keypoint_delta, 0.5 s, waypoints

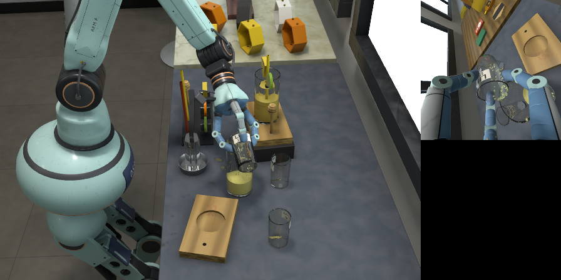R 46 806 979, 24 51 -82, -10 86 51, 45, tips 0 -31 146, 27 15 146, -27 15 146. Base. Camera 997, -2 63 78, 100 4 0

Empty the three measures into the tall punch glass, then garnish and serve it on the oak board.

R532469483493579542495533551t501520492i478486490m521488491 B500500500
